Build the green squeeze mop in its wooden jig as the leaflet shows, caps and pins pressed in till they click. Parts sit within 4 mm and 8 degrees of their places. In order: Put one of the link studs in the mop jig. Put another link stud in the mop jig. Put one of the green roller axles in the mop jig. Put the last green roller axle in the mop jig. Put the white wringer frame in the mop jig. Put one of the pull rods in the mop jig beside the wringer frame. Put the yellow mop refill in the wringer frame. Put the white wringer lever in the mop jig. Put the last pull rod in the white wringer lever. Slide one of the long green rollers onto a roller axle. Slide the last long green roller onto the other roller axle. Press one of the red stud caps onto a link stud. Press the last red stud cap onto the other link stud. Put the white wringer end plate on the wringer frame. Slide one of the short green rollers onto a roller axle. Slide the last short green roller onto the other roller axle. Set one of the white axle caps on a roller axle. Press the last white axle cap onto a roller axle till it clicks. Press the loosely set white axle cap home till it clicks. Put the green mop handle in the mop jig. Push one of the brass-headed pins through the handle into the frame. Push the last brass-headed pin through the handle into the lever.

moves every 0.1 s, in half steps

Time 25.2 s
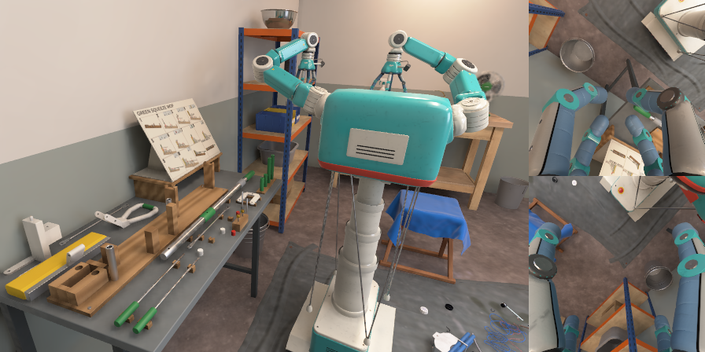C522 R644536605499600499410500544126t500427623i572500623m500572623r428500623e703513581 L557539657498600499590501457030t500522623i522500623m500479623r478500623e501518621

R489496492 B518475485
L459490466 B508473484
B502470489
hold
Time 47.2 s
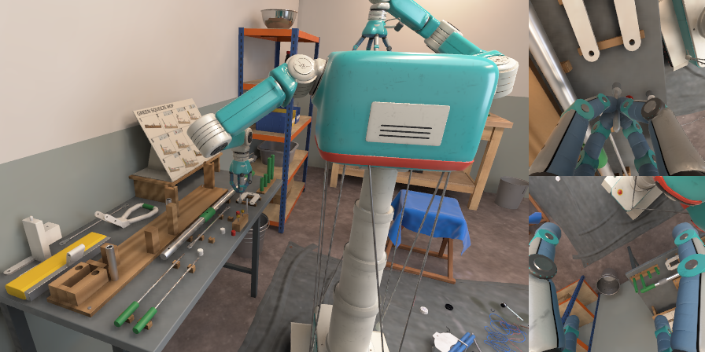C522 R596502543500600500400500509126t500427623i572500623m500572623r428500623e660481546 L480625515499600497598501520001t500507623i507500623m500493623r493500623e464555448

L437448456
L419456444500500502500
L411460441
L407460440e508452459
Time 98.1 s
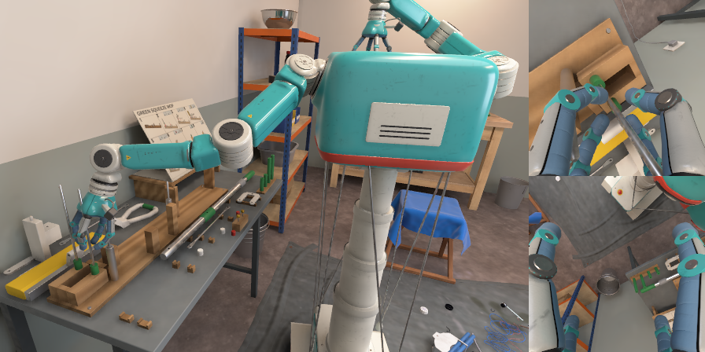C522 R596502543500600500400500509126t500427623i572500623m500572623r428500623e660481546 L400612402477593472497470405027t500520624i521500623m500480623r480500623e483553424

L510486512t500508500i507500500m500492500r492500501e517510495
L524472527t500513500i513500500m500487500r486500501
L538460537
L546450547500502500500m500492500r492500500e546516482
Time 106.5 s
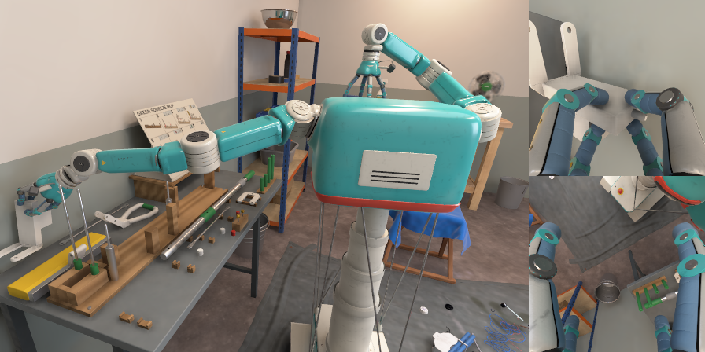C522 R596534543500600500400500509126t500427623i572500623m500572623r428500623e660514547 L347601429420560490454429446026t500520622i520500622m500480622r481500623e461563438

L505392493504506501500e510480477
L507392493504506499500e502482490
L507394493504508499500e498482500
L507396493504508499500e495476505
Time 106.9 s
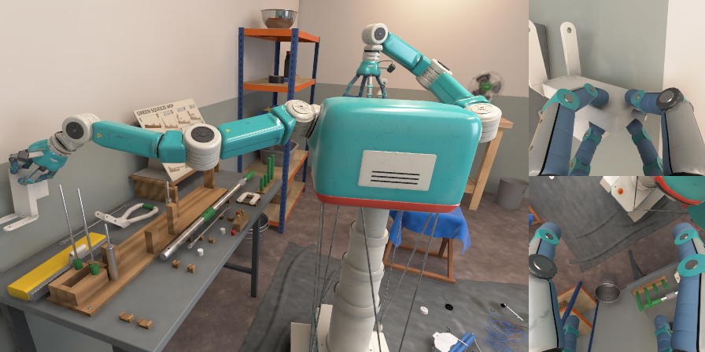C522 R596534543500600500400500509126t500427623i572500623m500572623r428500623e660514547 L349578429421561496451432446026t500520622i520500622m500480622r481500623e462558435

L510394492506506499500e490472510
L512396492506506499500i474499485m500530480r529499481e487470516
Re502506502 L522400492504506499500e492474509
L536404490504506499500e503478492
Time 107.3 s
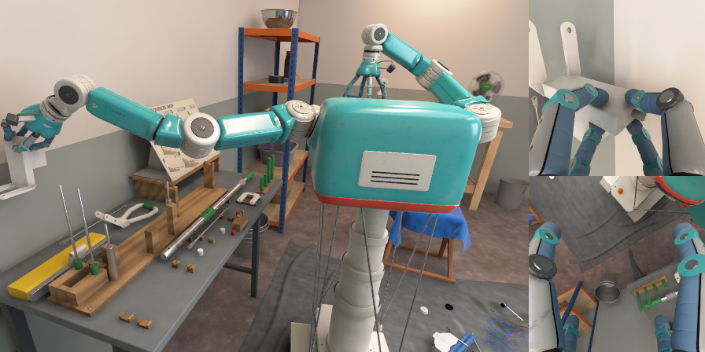C522 R596535543500600500400500509126t500427623i572500623m500572623r428500623e660514547 L352557429422562503447435446026t500520622i520500622m500480622r481500623e460552437

L557416486506508499500e514500478
Re502508502 L577438482506508499500e524522468
L589462482506508499500i474499486r529499481e534540459
L595482483506508499500
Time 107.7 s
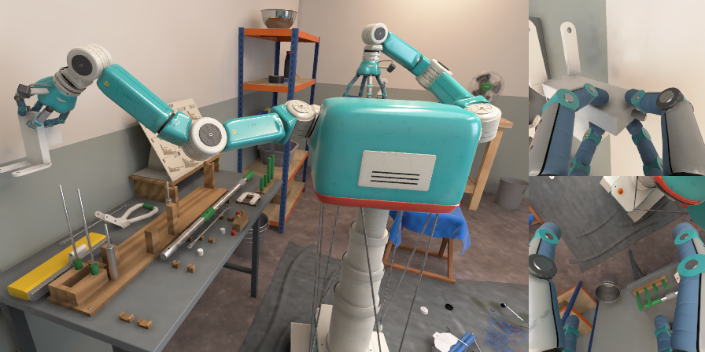C522 R596534543500600500400500509126t500427623i572500623m500572623r428500623e660514547 L368542427422562510443438446026t500520622i520500622m500480622r481500623e465554430

L597496483507506497500
L592500486505506497500
L581500489504506499500
L569502488504506499500
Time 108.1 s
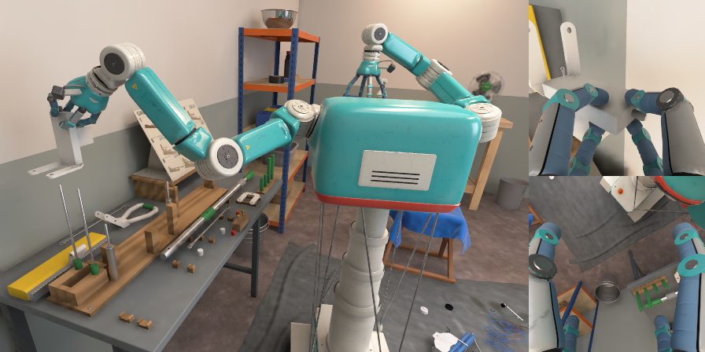C522 R596535543500600500400500509126t500427623i572500623m500572623r428500623e660514547 L388542424424563515440440446026t500520622i520500622m500480622r481500623e475564421

L554500492504506499500i474499486m499530479r529499481
L540500493502504498500i474499486m499530479r529499481
L523500494i474499486r529499480
Li474499486r529499480
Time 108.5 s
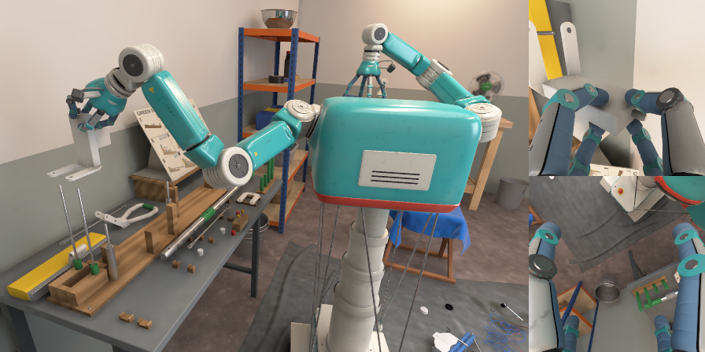C522 R597535543500600500400500509126t500427623i572500623m500572623r428500623e660514547 L398542423424563518439441447026t500520622i520500622m500480622r481500623e480567418

Li474499486m499530478r529499480
Li475498486m499530478r529499480
Li475498486m499530478r529499480
Li475498487m499530479r529499481
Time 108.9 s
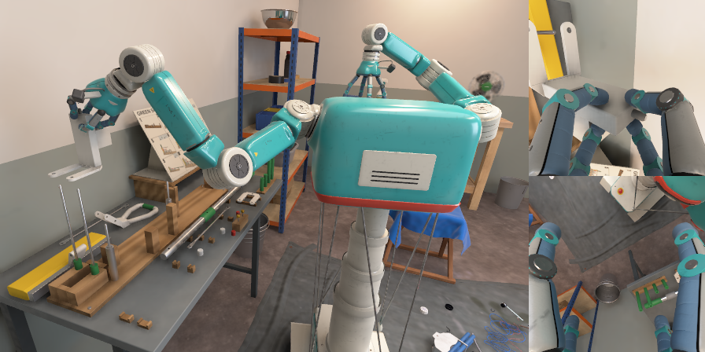C522 R596535543500600500400500509126t500427623i572500623m500572623r428500623e660514547 L398542423425563518439442447026t500520622i520500622m500480622r481500623e480567418

L500496498i475498487m499530479r529498481
Li475498487m499530478r529498480
L500496498i475498487m499530478r529498480
Li475498487m499530478r529498480
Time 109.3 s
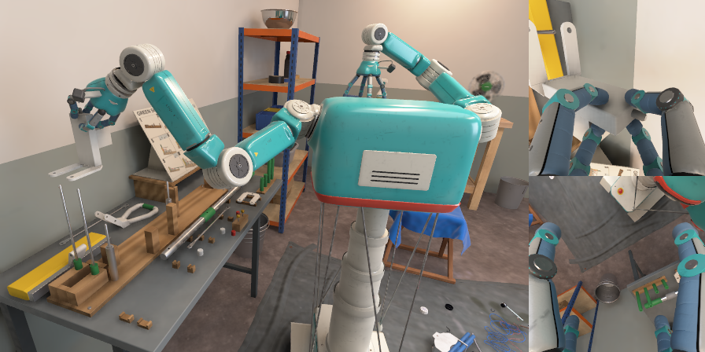C522 R596535543500600500400500509126t500427623i572500623m500572623r428500623e660514547 L398542423425563518439442447026t500520622i520500622m500480622r481500623e480567418

L500498498i475498487m499530478r529498480
Li475498487m499530478r529498480
L500500498i475498487m499531478r529498480
L500504498t500480490i475498487m499531478r529498480
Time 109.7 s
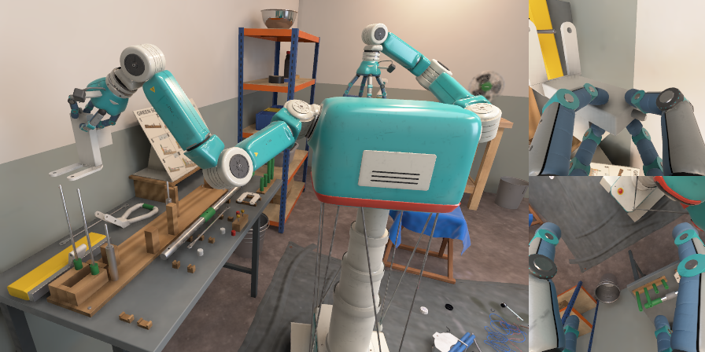C522 R596535543500600500400500509126t500427623i572500623m500572623r428500623e660514547 L398542423425563518439442447026t500520622i520500622m500480622r481500623e480567418

L501508496i475498487m499531478r529498480
L503510496502498500500i475498487m499531477r529498480
L503510496i475498487m499531477r529498480
L502508498500498502500i475498487m499531477r529498480
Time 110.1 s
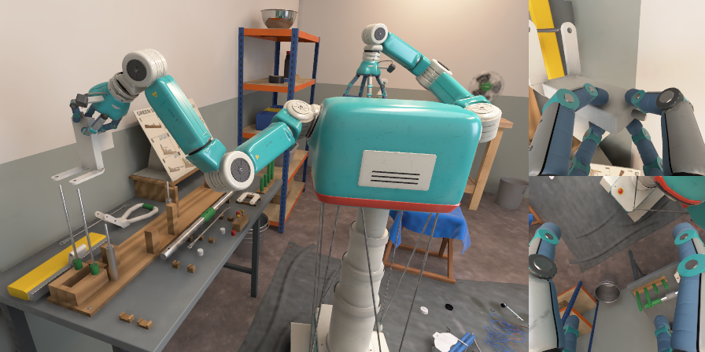C522 R596535543500600500400500509126t500427623i572500623m500572623r428500623e660514547 L399544423424563518439442446026t500520622i520500622m500480622r481500623e481569418

L502508498i475498487m499531477r529498480
L502508498i475498487m499531477r529498480
L503508496500498502500i475498487m499531477r529498480
L501510496i475498487m499531477r529498480
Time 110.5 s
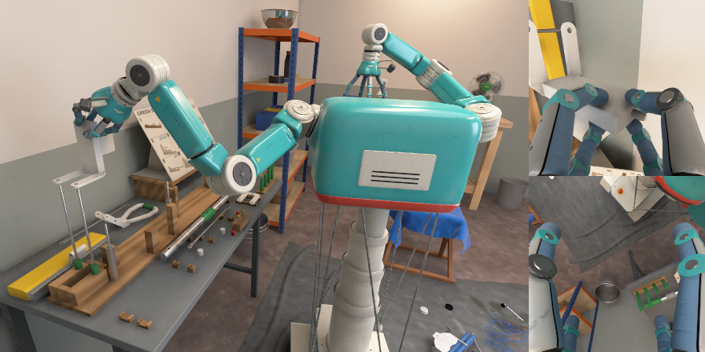C522 R596535543500600500400500509126t500427623i572500623m500572623r428500623e660514547 L399547423423562516441441446026t500520622i520500622m500480622r481500623e482572419

L500510498i475498487m499531477r529498480
L500508498i475498487m499531477r529498480
L498508498i475498487m499531477r529498480
L498510498i475498488m499531477r529498480
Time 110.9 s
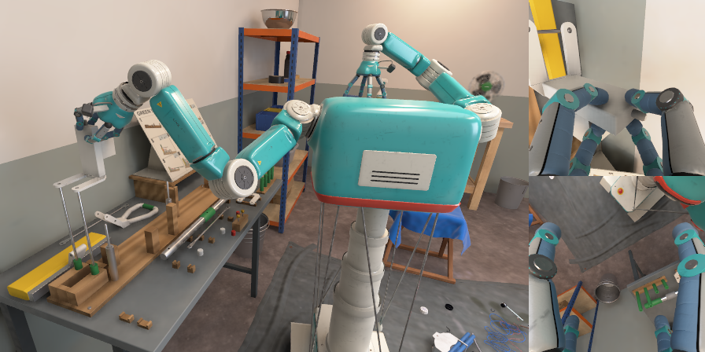C522 R596535543500600500400500509126t500427623i572500623m500572623r428500623e660514547 L400549423423562516441440446026t500520622i520500622m500480622r481500623e483574419

L500510498i475498488m499531477r529498480
L501506496i475498488m499531477r529498480
L499502496i475498487m499531477r529498480
L498500498502500500500i475498487m499531477r529498480
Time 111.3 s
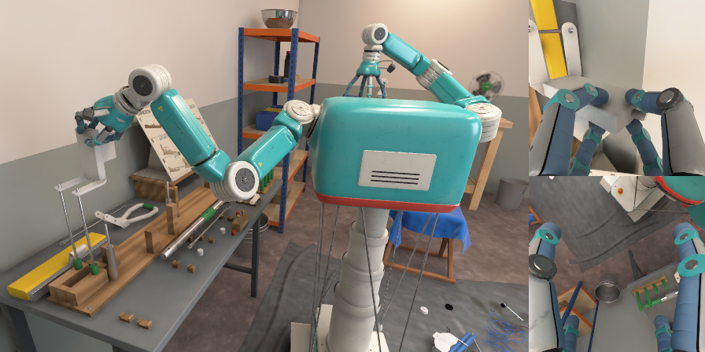C522 R596535543500600500400500509126t500427623i572500623m500572623r428500623e660514547 L400551423423562516441440446026t500520622i520500622m500481622r481500623e484576419

L498498498i475498487m499531477r529498480
Li475498487m499531477r529498480
L500504498i475498487m499531477r529498480
L500524498i475498487m499531477r529498480
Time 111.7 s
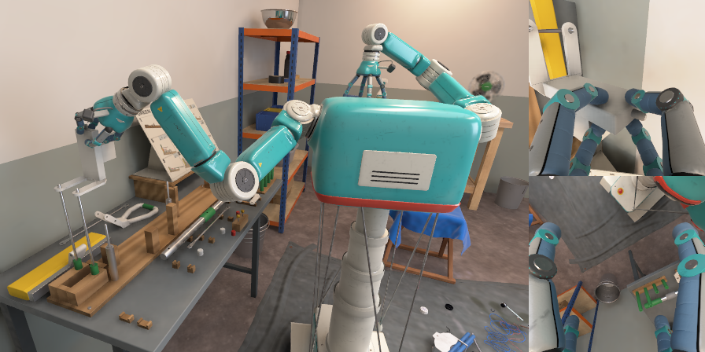C522 R596535543500600500400500509126t500427623i572500623m500572623r428500623e660514547 L400552423423562516441441445026t500520622i520500622m500481622r481500623e484576419

L498546498i475498487m499531477r529498480
L498562498i475498487m499531477r529498480
L498574498i475498487m499531477r529498480e518556522
L500578498i475498487m499531477r529498480e520558526
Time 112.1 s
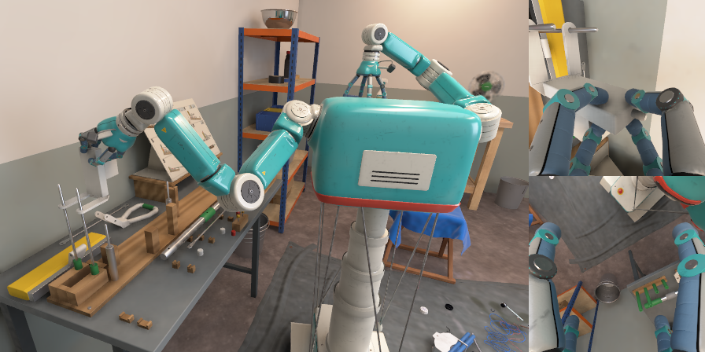C522 R597535543500600500400500509126t500427623i572500623m500572623r428500623e660514547 L400565423423562517441441445026t500520622i520500622m500481622r481500623e488586422

L500578498i475498487m499531477r529498480e524554525
L501580496i475498487m499531477r529498480e526552525
L498578498i475498487m499531477r529498480e526548527
L498578498i475498487m499531477r529498480e526546527
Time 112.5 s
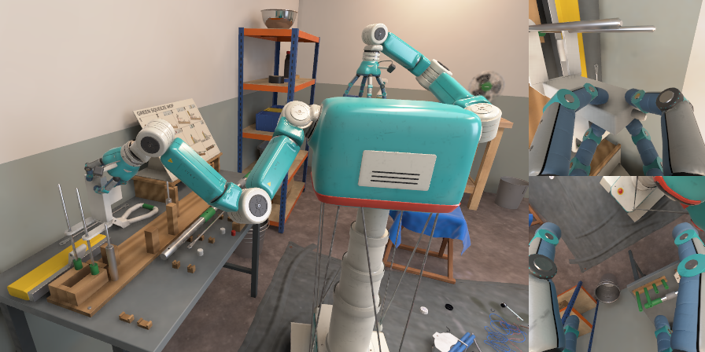C522 R597535543500600500400500509126t500427623i572500623m500572623r428500623e660514547 L400583423423562517441441445026t500520622i520500622m500481622r481500623e494597427

L498574498i475498488m499531477r529498480e524540527
L500568498i475498488m499531477r529498480e530528512
L500554498i475498487m499531476r529498480e533516500
L500542498i475498487m499531476r529498480
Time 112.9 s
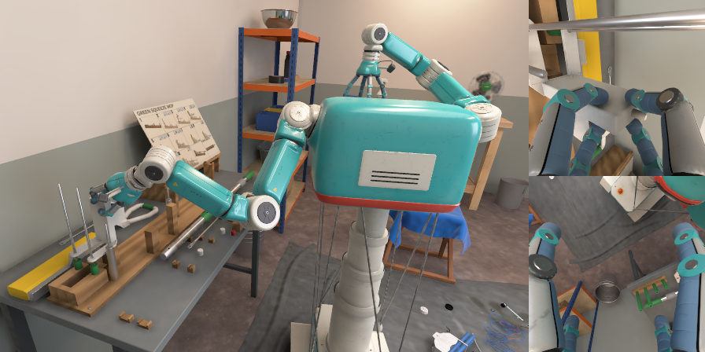C522 R596535543500600500400500509126t500427623i572500623m500572623r428500623e660514547 L400598423423562517440441446026t500520623i520500622m500481622r481500623e500603429

L498526498i475498487m499531476r529498480
L498512498i475498487m499531476r529498480
Li475498488m499531477r529498480
Li475498488m499531477r529498480
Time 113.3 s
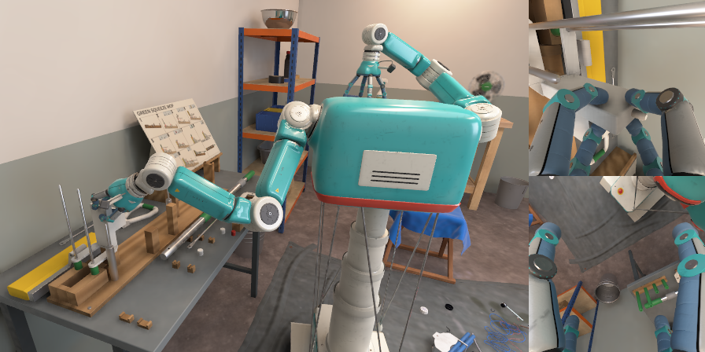C522 R597535543500600500400500509126t500427623i572500623m500572623r428500623e660514547 L400601423423561517441440446026t500520623i520500622m500481622r481500623e501604430

Li475498488m499531477r529498480
L498500498500500500500i475498488m499531477r529498480
Li475498487m499531477r529498480
Li475498487m499531477r529498480
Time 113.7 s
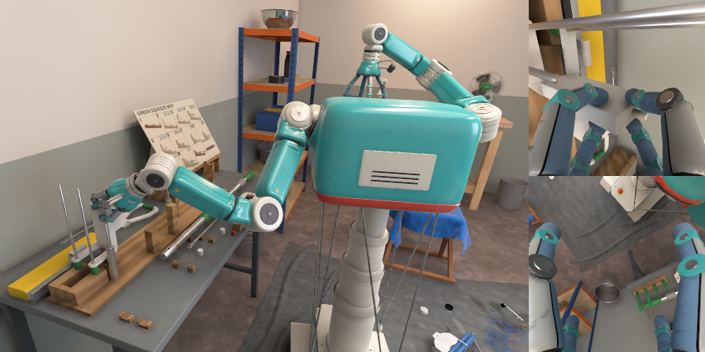C522 R597535543500600500400500509126t500427623i572500623m500572623r428500623e660514547 L400601423423561517441440446026t500520623i520500622m500481622r481500623e501604430

Li475498488m499531477r529498480
L498498498i475498488m499531477r529498480
Li475498488m499531477r529498480
Li475498488m499531477r529498480
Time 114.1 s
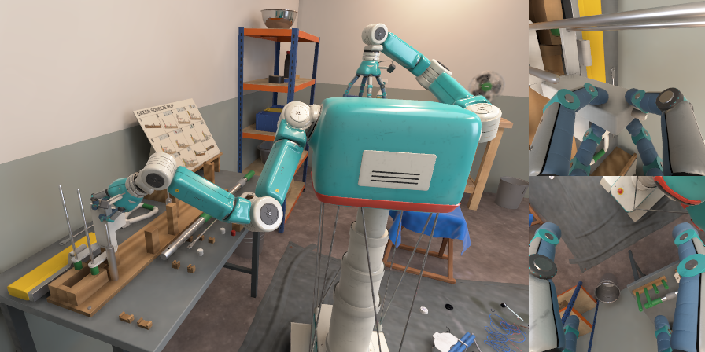C522 R597535543500600500400500509126t500427623i572500623m500572623r428500623e660514547 L400601423423561517441440446026t500520623i520500622m500481622r481500623e501604430

Li475498488m499531477r529498480
Li475498488m499531477r529498480
Lt500488495i485499494m499519489r518499491
Lt500499500i498500500m500502500r502500500
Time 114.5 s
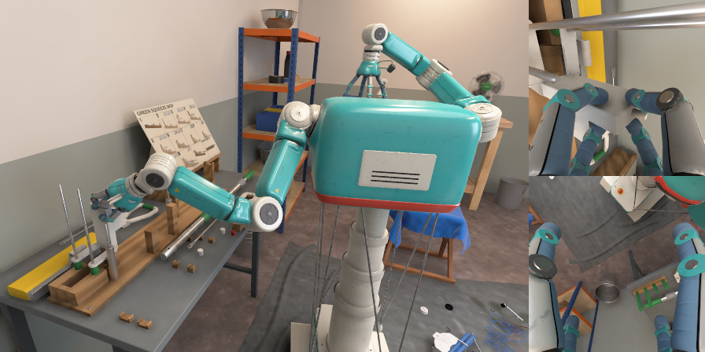C522 R597535543500600500400500509126t500427623i572500623m500572623r428500623e660514547 L400601423423561517441440446026t500520623i520500622m500481622r481500623e501604430

Lt500501500i501500500m500499500r499500500
L498500498t500503500i502500500m500497500r497500500
Lt500503499i503500499m500497499r497500499
Lt500507500i507500500m500493500r492500500
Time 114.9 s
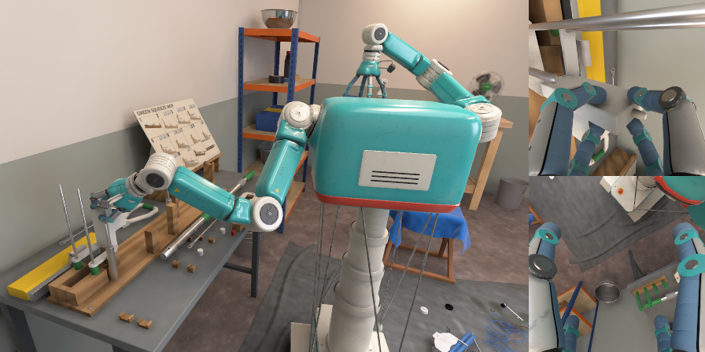C522 R597535543500600500400500509126t500427623i572500623m500572623r428500623e660514547 L400601423423561517441440446032t500523623i523500623m500478622r478500623e501604430

Lt500507500i508500500m500492500r491500500
Lt500505500m500494501r493500500
Li503500501r497500500
hold
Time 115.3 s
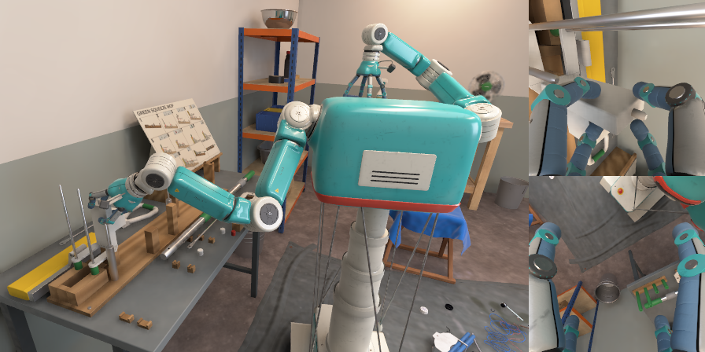C522 R597535543500600500400500509126t500427623i572500623m500572623r428500623e660514547 L400601424423561517441440446045t500530623i530500623m500471623r470500623e501604430

hold
Li499500500
L500498498500500498500
L500496498
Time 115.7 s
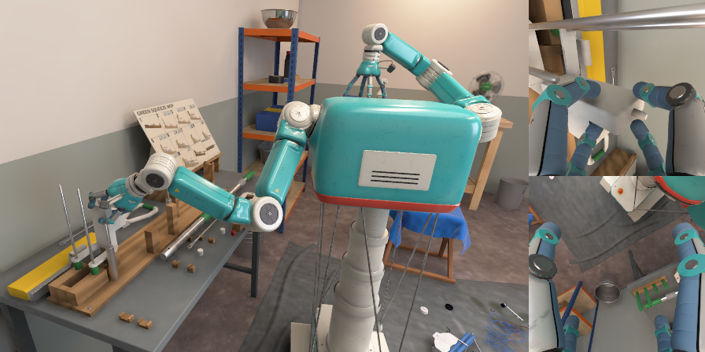C522 R597535543500600500400500509126t500427623i572500623m500572623r428500623e660514547 L400601424423562517441441446046t500530623i530500623m500471623r470500623e501604430

L498494498
hold
hold
hold
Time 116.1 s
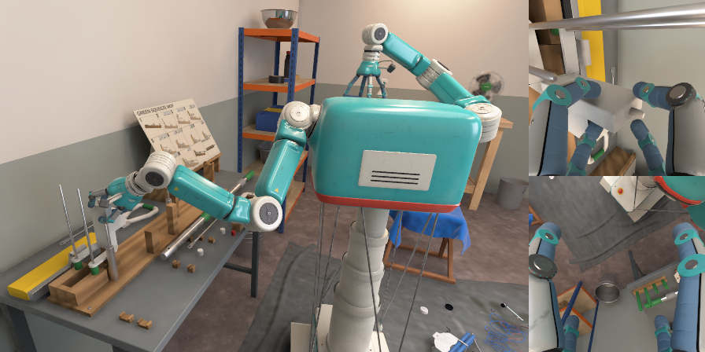C522 R597535543500600500400500509126t500427623i572500623m500572623r428500623e660514547 L400600424423562517440441446046t500530623i530500623m500471623r470500623e501603430

L498480498
L498462498
L498446498
L498440498e480476488
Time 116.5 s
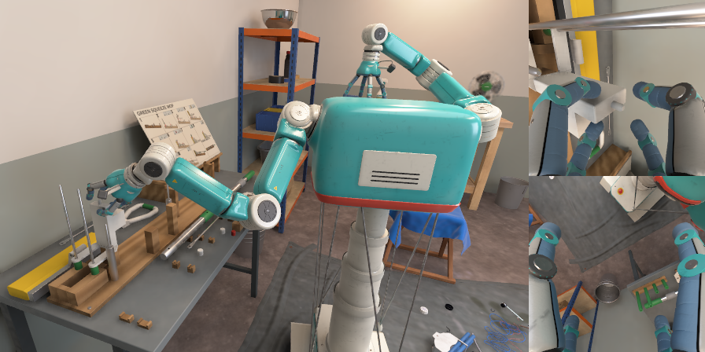C522 R597535543500600500400500509126t500427623i572500623m500572623r428500623e660514547 L400593424423562517440441446046t500530623i530500623m500471623r470500623e499600427

L496444497e477478490
L498456500
L498476500
L498490498
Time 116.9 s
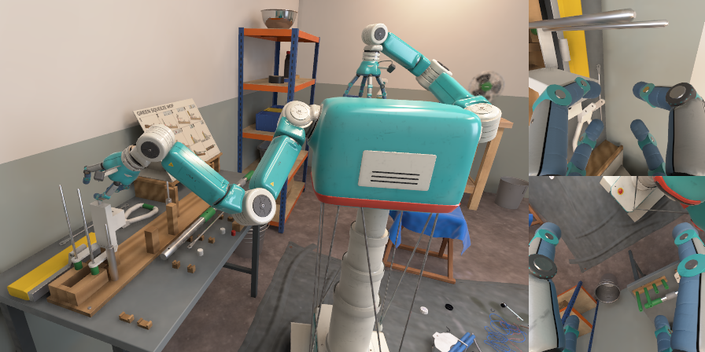C522 R597535543500600500400500509126t500427623i572500623m500572623r428500623e660514547 L400584424423562517441441445046t500530623i530500623m500471623r470500623e496596425

hold
hold
hold
R499490496e502496502 L498492498e513480484
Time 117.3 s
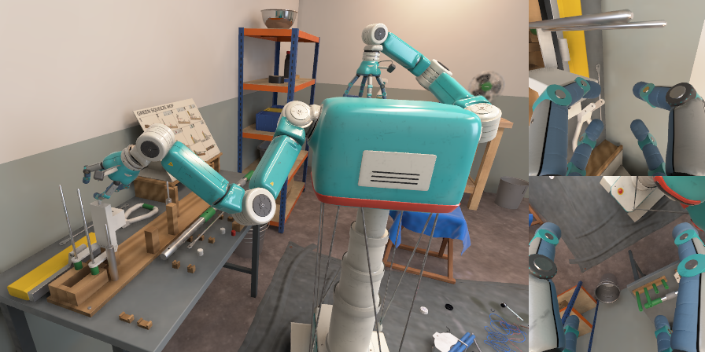C522 R597535543500600500400500509126t500427623i572500623m500572623r428500623e660514547 L399583424423562517441441445046t500530623i530500623m500471623r470500623e496595425

R499476496e502484500 L498480498e527452464
R499464496e502472500 L501466496e530430457
R501454496e502462498 L500456498e526420458
R498446498e501458496 L498448500e521416463
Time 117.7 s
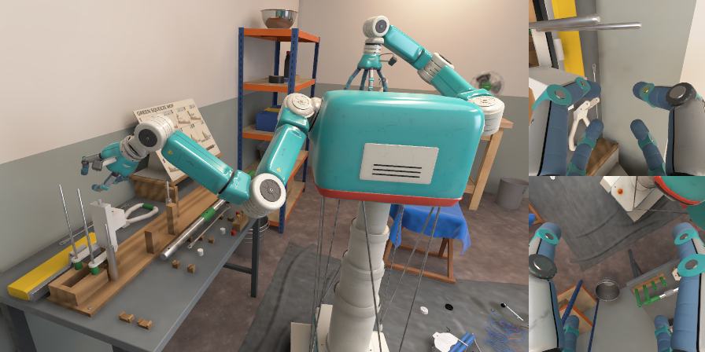C522 R596527542500600500400500509126t500427623i572500623m500572623r428500623e660507547 L400577424423562516441441445046t500530623i530500623m500471623r470500623e502581416

R498450498e500462498 L498452500e515426472
R499458496e502466500 L498460498e512436480
R500464498e504470503 L498464498e509442485
R500458498e504466501 L498460498e509438485
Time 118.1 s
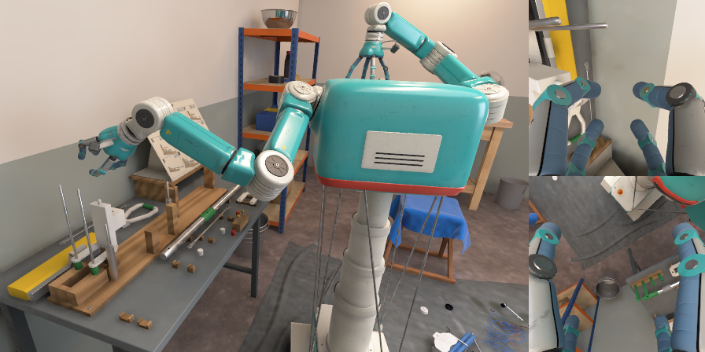C522 R597518543500600500400500509126t500427623i572500623m500572623r428500623e660498546 L399567424423562516441441445046t500530623i530500623m500471623r470500623e505566411

R498456498e502464500 L500458498e509436485
R499456496e502464500 L500458498502502500500e509434485
R499460496e502466502 L498460498e506436487
R498460498e502466502 L498460498e501442492
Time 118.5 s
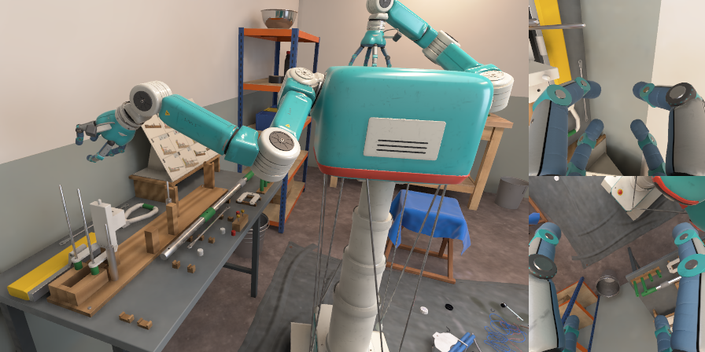C522 R597509543500600500400500509126t500427623i572500623m500572623r428500623e660489546 L400558424423561517441441445046t500530623i530500623m500471623r470500623e507552407

R498460498e502466502 L498460498e498452498
R498466498e503470505 L499466496e498462502
R499478496e505482505 L499480496e500476502
Le498492502
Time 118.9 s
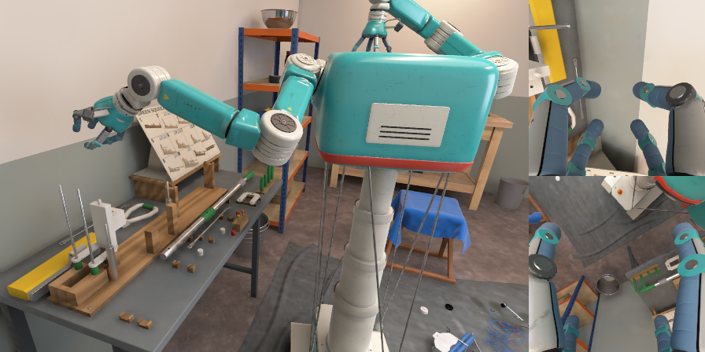C522 R596502543500600500400500509126t500427623i572500623m500572623r428500623e660481546 L400551424423561517441441445046t500530623i530500623m500471623r470500623e508544407

L498498498
hold
hold
hold
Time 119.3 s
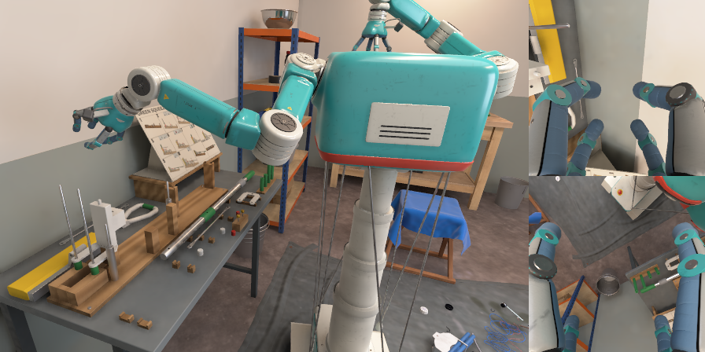C522 R596502543500600500400500509126t500427623i572500623m500572623r428500623e660481546 L400551424423561517441441445046t500530623i530500623m500471623r470500623e508544407

L511512508499500496500e501518508
L525530519498500491500e505540517
L537544531496500487500e507562530
L546552539497502485500e506578544
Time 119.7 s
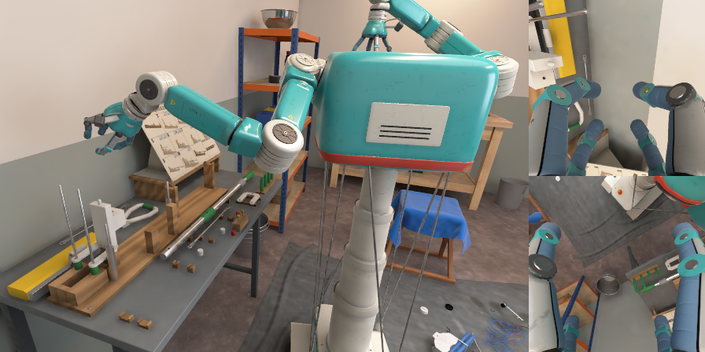C522 R596502543500600500400500509126t500427623i572500623m500572623r428500623e660481546 L405557428427566516437443446046t500530623i530500623m500471623r470500623e509552411

L555566545497502483500e513584551
L562574552495502481500e525566541
L563574554496500479500e533544529
L565574555496500479500e534534525
